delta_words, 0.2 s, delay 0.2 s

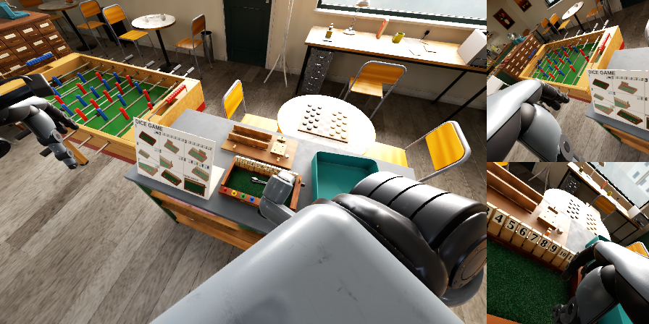R 152 672 350, 2 100 1, 54 -2 84, 22, tips 17 19 123, 26 73 125, 6 43 74, -13 40 67. L -363 270 244, 0 100 0, 56 0 -83, 96, tips 17 13 122, 29 -106 123, 6 -107 125, -18 -107 121. Base. Head -34 54. Camera 792, 0 81 59, 100 0 0

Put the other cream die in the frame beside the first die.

R right 40 down 2 away 98 tipaway 1 ccw 12 close 1i500500500m500500500r500500500 L right 1 away 2 tipaway 0 B500500500
